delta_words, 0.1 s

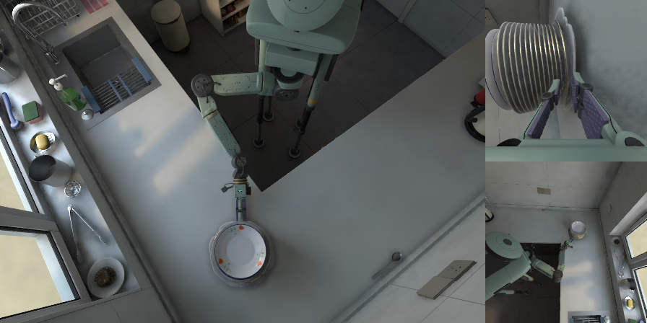R -64 1213 154, 1 30 -95, 0 95 30, 19. Base. Camera 2053, -4 95 32, 100 5 0

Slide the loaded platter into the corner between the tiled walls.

R left 1 near 36 tipnear 1 close 1 B500500500
